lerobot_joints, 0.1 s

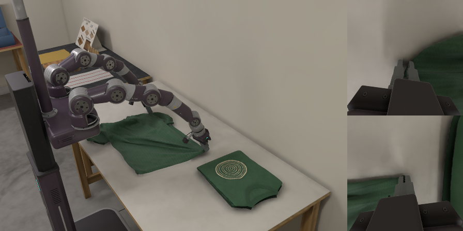R joints 17 82 13 42 9 25 -30, 631 -345 33, 31 -2 -95, 9 -99 5, 3. L joints 8 70 33 41 15 19 -33, 606 242 18, 30 -4 -95, -21 -98 -2, 13. Torso joints 826. Base. Camera -288 -1581 1137, 44 75 -50, 84 -54 -6
{"right_j1.pos": 16.8, "right_j2.pos": 82.3, "right_j3.pos": 13.1, "right_j4.pos": 41.5, "right_j5.pos": 9.4, "right_j6.pos": 25.4, "right_j7.pos": -30.2, "right_grip.pos": 3, "left_j1.pos": 7.6, "left_j2.pos": 70.4, "left_j3.pos": 33.0, "left_j4.pos": 41.1, "left_j5.pos": 14.9, "left_j6.pos": 19.0, "left_j7.pos": -33.0, "left_grip.pos": 14, "t1.pos": 826.1, "forward.pos": 0.0, "left.pos": 0.0, "turn_left.pos": 0.0}

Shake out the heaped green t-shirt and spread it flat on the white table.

{"right_j1.pos": 17.4, "right_j2.pos": 83.2, "right_j3.pos": 12.5, "right_j4.pos": 40.6, "right_j5.pos": 9.3, "right_j6.pos": 26.2, "right_j7.pos": -30.6, "right_grip.pos": 2, "left_j1.pos": 7.6, "left_j2.pos": 70.8, "left_j3.pos": 32.9, "left_j4.pos": 40.9, "left_j5.pos": 14.7, "left_j6.pos": 18.9, "left_j7.pos": -32.8, "left_grip.pos": 14, "t1.pos": 826.0, "forward.pos": 0.0, "left.pos": -0.1, "turn_left.pos": 0.0}
